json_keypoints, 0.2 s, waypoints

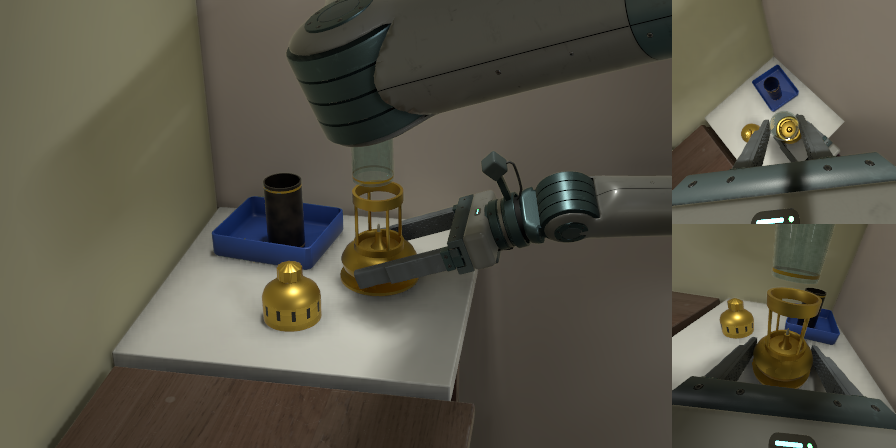R 602 -170 29, 93 10 -35, 11 -99 0, 99. L 599 -168 243, 39 -21 -89, -49 -87 -1, 51. Base. Camera 239 948 675, 31 -84 -45, -94 -33 -4
{"right": {"points": [490.0, -182.9, 71.0, 595.3, -111.4, 29.5, 608.4, -229.2, 29.3]}, "left": {"points": [551.6, -142.4, 350.8, 581.1, -199.0, 243.2, 616.1, -137.3, 243.7]}, "base": [0.0, 0.0, 0.000]}

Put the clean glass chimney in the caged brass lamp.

{"right": {"points": [489.6, -182.9, 70.3, 596.0, -116.5, 30.0, 607.6, -224.5, 28.9]}, "left": {"points": [548.7, -144.8, 344.7, 578.9, -200.4, 237.4, 612.1, -142.3, 237.5]}, "base": [-0.2, 0.2, 0.000]}
